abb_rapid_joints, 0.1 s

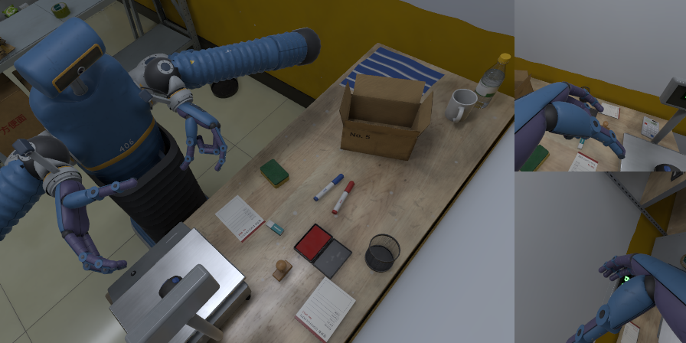R joints 122 51 -71 130 -135 94 1, 661 -153 538, 86 52 3, 49 -80 -35, 116, tips 15 -27 139, 23 111 142, 6 111 142, -11 111 137. L joints 109 43 -59 137 63 -102 140, 562 54 380, 45 -62 -64, -80 -60 2, 45, tips 15 1 143, 15 -84 142, 6 -35 80, -8 -32 71. Torso joints 221. Camera 1039 -121 1032, -46 32 -83, 71 69 -13
T_ROB_R: MoveAbsJ [121.8,50.9,-71.3,130.0,-134.9,93.7,1.5], vmax, fine, tool0;
T_ROB_R: g_MoveTo 116.2;
T_ROB_R: Set_thumb [15.0,-27.0,138.7];
T_ROB_R: Set_index [23.0,110.7,142.2];
T_ROB_R: Set_middle [6.1,110.9,142.1];
T_ROB_R: Set_ring [-10.5,111.5,137.5];
T_ROB_L: MoveAbsJ [109.1,42.8,-59.3,137.1,62.9,-102.2,139.6], vmax, fine, tool0;
T_ROB_L: g_MoveTo 44.9;
T_ROB_L: Set_thumb [15.2,0.8,142.6];
T_ROB_L: Set_index [15.2,-83.7,142.0];
T_ROB_L: Set_middle [6.3,-34.6,80.0];
T_ROB_L: Set_ring [-8.5,-31.6,70.7];
Set_torso [220.7];

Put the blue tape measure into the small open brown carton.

T_ROB_R: MoveAbsJ [121.7,50.9,-71.3,130.1,-135.0,93.7,1.5], vmax, fine, tool0;
T_ROB_L: MoveAbsJ [107.3,38.2,-61.9,136.6,58.4,-99.5,141.1], vmax, fine, tool0;
T_ROB_L: g_MoveTo 44.6;
T_ROB_L: Set_thumb [15.2,1.1,142.5];
T_ROB_L: Set_index [15.2,-83.9,142.0];
T_ROB_L: Set_middle [6.4,-34.5,80.2];
T_ROB_L: Set_ring [-8.5,-31.4,71.4];
Set_torso [221.9];
